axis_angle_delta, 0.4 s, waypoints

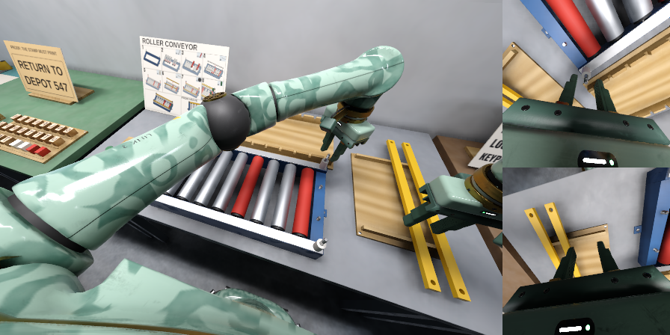R 396 -278 132, 0 0 -100, 0 100 0, 40. L 556 -93 124, 1 1 -100, 77 64 1, 33. Base. Head 17 52. Camera 176 22 470, 59 18 -78, 30 -95 0

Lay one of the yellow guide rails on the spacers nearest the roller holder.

right position: -0.9 -6.9 -5.2; rotation: -0.86 0.51 0.00 0.7
left position: -3.2 12.0 2.1; rotation: -0.01 0.02 1.00 10.0
base: 0.0 0.0 0.0
head: -0.1 0.0
